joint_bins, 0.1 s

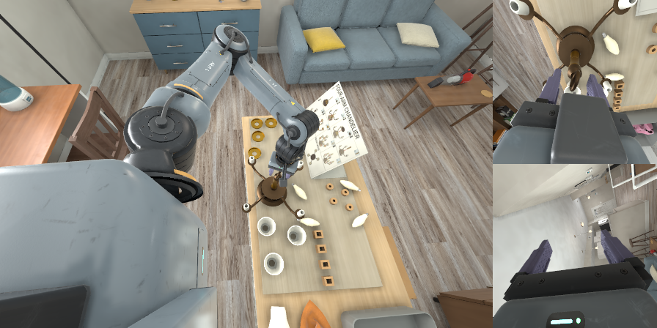R joints -20 139 -18 126 57 -50 26, 579 -395 1482, 98 -5 18, 18 24 -95, 94. L joints 73 73 -97 125 -73 -17 -155, 322 345 1042, 0 0 -100, 91 -42 0, 52. Torso joints 610. Base. Head 85 63. Camera 165 62 1723, 4 44 -89, 100 -9 0

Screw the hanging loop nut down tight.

128 128 128 128 128 128 128 255 131 128 124 128 129 128 170 140 128 128 128 128 128 128
